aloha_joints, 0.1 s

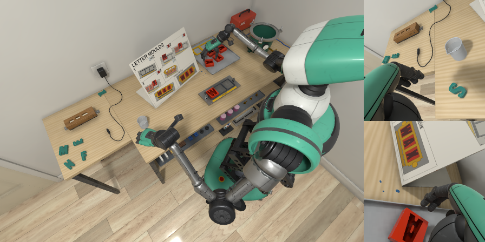R joints 27 39 3 78 63 -80 -48, 534 -403 858, -1 -1 -100, 77 63 -1, 68, tips 15 5 125, 24 88 125, 6 88 125, -10 40 66, -21 39 59. L joints 14 41 8 122 40 -91 16, 469 332 971, 0 0 -100, -100 0 0, 96, tips 15 12 123, 21 -106 124, 4 -106 125, -13 -107 122, -28 -104 102. Torso joints 274. Base. Camera 199 521 1713, 25 -41 -88, -86 -51 -1
[0.245, 0.724, 0.131, 2.136, 0.691, -1.592, 0.272, 1.00, 0.015, 0.012, 0.123, 0.021, -0.106, 0.124, 0.004, -0.106, 0.125, -0.013, -0.107, 0.122, -0.028, -0.104, 0.102, 0.478, 0.685, 0.048, 1.366, 1.096, -1.395, -0.838, 0.71, 0.015, 0.005, 0.125, 0.024, 0.088, 0.125, 0.006, 0.088, 0.125, -0.010, 0.040, 0.066, -0.021, 0.039, 0.059, 0.274, 0.000, 0.000, 0.000]

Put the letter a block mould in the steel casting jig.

[0.245, 0.724, 0.131, 2.136, 0.691, -1.592, 0.272, 1.00, 0.015, 0.012, 0.123, 0.021, -0.106, 0.124, 0.004, -0.106, 0.125, -0.013, -0.107, 0.122, -0.028, -0.104, 0.102, 0.477, 0.683, 0.046, 1.362, 1.095, -1.391, -0.840, 0.71, 0.015, 0.005, 0.124, 0.024, 0.088, 0.125, 0.006, 0.088, 0.125, -0.010, 0.040, 0.066, -0.021, 0.039, 0.059, 0.274, 0.000, 0.000, 0.000]
